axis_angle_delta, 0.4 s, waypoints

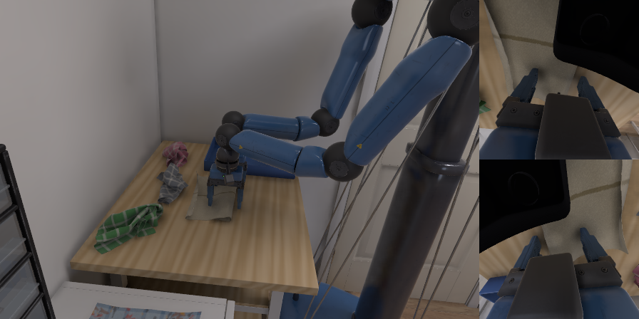R 475 -128 20, 1 0 -100, 100 -10 1, 81. L 487 -5 21, 0 0 -100, -100 9 0, 81. Base. Camera 480 828 583, -3 -90 -44, -100 0 6

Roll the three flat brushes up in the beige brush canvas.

right position: 0.0 0.0 -0.6; rotation: 0.12 -0.97 0.21 0.1
left position: 0.0 0.0 -0.6; rotation: -0.40 -0.89 -0.23 0.1
base: 0.0 0.0 0.0
